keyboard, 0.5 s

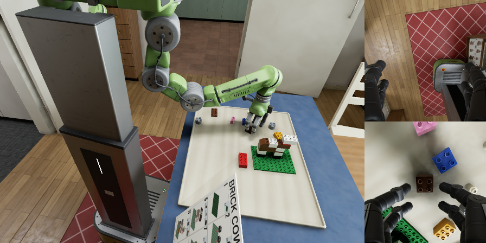R 338 671 760, 0 100 0, 67 0 74, 46, tips 18 -31 146, 18 31 147, -18 31 147, -18 -31 147. L -459 583 1316, 0 100 0, 95 0 -32, 126, tips 18 74 147, 18 -74 147, -18 -74 147, -18 74 147. Base. Camera 1580, 1 65 76, 100 -1 0

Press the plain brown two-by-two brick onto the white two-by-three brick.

R> f17 s1 x18 thumb 0 9 0 index 0 -8 0 middle 0 -8 0 ring 0 8 0
